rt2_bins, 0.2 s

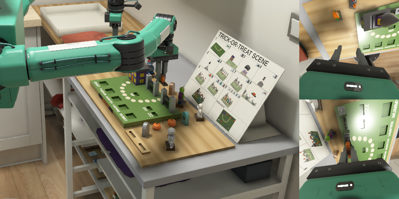R 645 118 933, 0 1 -100, -97 -26 0, 11. L 497 387 984, 0 0 -100, -13 -99 0, 48. Base. Camera 294 -1576 1709, 16 88 -45, 99 -16 5

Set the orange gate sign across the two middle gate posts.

0 128 128 125 128 128 128 255 128 128 128 128 128 128 144 128 128 128
